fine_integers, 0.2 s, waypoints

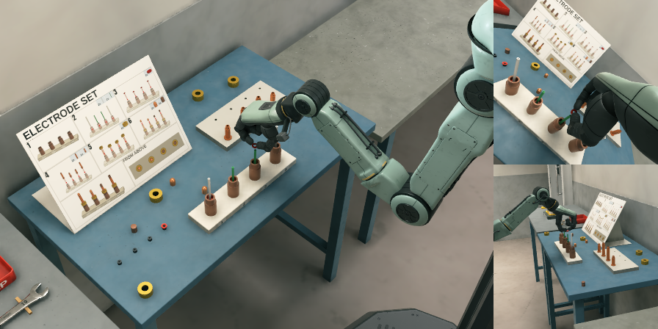R 590 -69 140, 8 -1 -100, 98 -15 8, 2, tips 22 40 129, 25 68 131, 8 55 76, -14 51 68. Base. Camera 103 1056 1402, 28 -62 -74, -91 -41 0
59031,-6944,14020,23385,20036,802,200,2192,4000,12910,2465,6769,13090,800,5453,7587,-1381,5128,6767,0,0,0

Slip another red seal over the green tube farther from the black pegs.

58967,-7090,12922,23390,20039,785,0,2289,4689,12600,2575,6159,12768,802,5412,7611,-1376,5043,6815,6,0,-2
